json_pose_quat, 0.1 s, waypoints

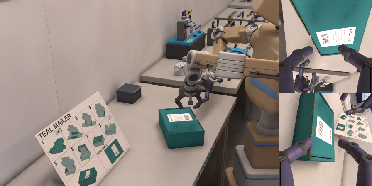R 338 -122 942, 50 79 -35, 49 7 87, 45, tips 0 -31 146, 0 31 147. L 406 45 971, -1 -45 -89, 100 -2 0, 45, tips 0 31 146, 0 -30 147. Base. Camera 567 1456 1662, 4 -91 -40, -100 -3 -3
{"right": {"position": [0.338, -0.122, 0.942], "rotation": [0.050, 0.377, 0.731, 0.567], "gripper": 0.045, "thumb": [0.000, -0.031, 0.146], "index": [0.000, 0.031, 0.147]}, "left": {"position": [0.406, 0.045, 0.971], "rotation": [0.163, 0.693, 0.682, -0.167], "gripper": 0.045, "thumb": [0.000, 0.031, 0.146], "index": [0.000, -0.030, 0.147]}, "base": [0.000, 0.000, 0.000]}

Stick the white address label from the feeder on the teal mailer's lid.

{"done": true}
